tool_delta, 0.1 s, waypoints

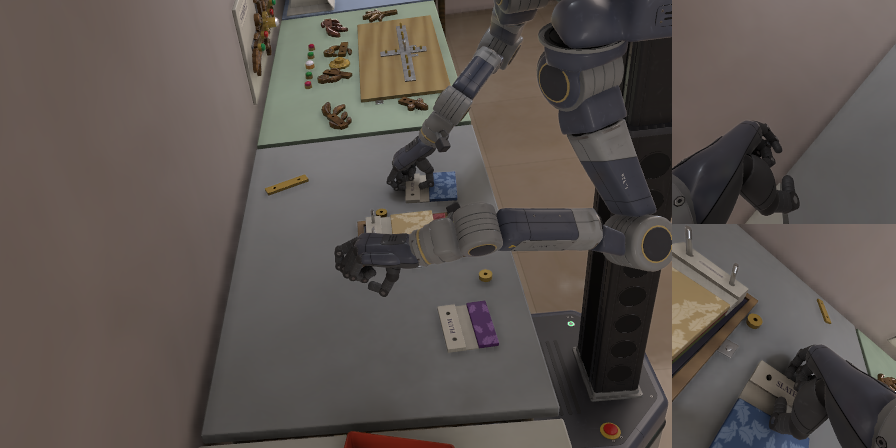R 56 945 1359, 5 100 -1, -99 5 10, 17, tips 17 24 106, 17 68 108, 7 44 69, -10 40 61, -21 39 55. L -73 781 866, -54 84 -4, 81 51 -28, 22, tips 16 -21 107, 17 -72 108, 6 -44 74, -10 -40 66, -22 -39 60. Base. Camera 944, -8 60 80, 99 14 0

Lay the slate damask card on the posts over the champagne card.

R500500500500500500485t501511497i502489496m500500497r500500497l500500498 L500500500500500500501t501499500i501500500m500500500r500500499l500500500 B500500500
